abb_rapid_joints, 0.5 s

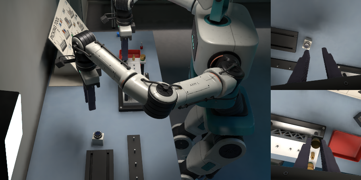R joints 101 26 -85 98 101 -98 -119, 432 -78 147, 0 0 -100, 22 -98 0, 24. L joints 105 44 -88 81 99 -104 -115, 519 280 180, 0 0 -100, 46 -89 0, 34. Torso joints 330. Base. Camera 301 1118 981, 5 -76 -65, -100 -8 2
T_ROB_R: MoveAbsJ [101.0,25.7,-85.2,98.5,101.5,-98.0,-118.5], vmax, fine, tool0;
T_ROB_R: g_MoveTo 23.9;
T_ROB_L: MoveAbsJ [104.9,44.4,-88.2,81.2,98.7,-103.5,-114.8], vmax, fine, tool0;
T_ROB_L: g_MoveTo 33.6;
Set_torso [330.0];
Set_base [0.0,0.0,0.0];

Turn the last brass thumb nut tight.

T_ROB_R: MoveAbsJ [102.0,25.9,-86.8,98.6,102.3,-96.7,-87.4], vmax, fine, tool0;
T_ROB_R: g_MoveTo 0.0;
Set_base [-0.2,0.0,0.0];
